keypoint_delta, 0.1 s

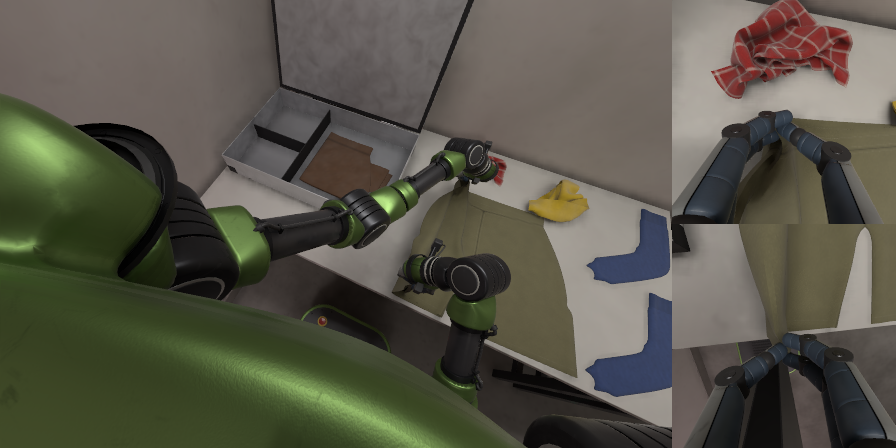R 202 653 146, 11 99 5, 90 -8 -44, 0, tips 0 -5 145, 12 7 147, -12 4 145. L 453 702 510, 27 87 41, 90 -7 -43, 0, tips 0 0 143, 12 0 145, -12 -11 145. Base. Head 26 64. Camera 797, 0 90 43, 100 0 0

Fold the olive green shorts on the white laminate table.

R512496494503499501502499501t500528482i500476487m500481490 L506499496507498499499499503t500478485i500518489m500519491
